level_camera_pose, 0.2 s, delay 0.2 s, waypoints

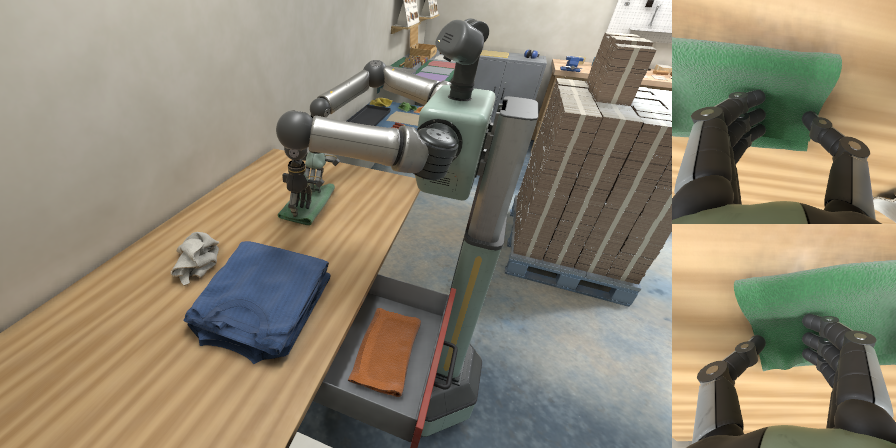R -56 738 1388, 0 100 -3, -30 -2 -95, 43, tips 0 -31 145, 23 30 147, 0 30 147, -23 30 147. L -112 739 1207, 2 100 2, -31 3 -95, 43, tips 0 31 145, 23 -30 147, 0 -30 147, -23 -30 147. Base. Camera 1635, 2 55 83, 100 -3 0
R486685597500600497470498405043t500500500i500500500m500500500r500500500 L472685552502600502469503405043t500500500i500500500m500500500r500500500 B500500500

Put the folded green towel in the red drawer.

R486688596500600497469498405043t500499500r500501500 L471688551501600502469502405044m500501500r500501500
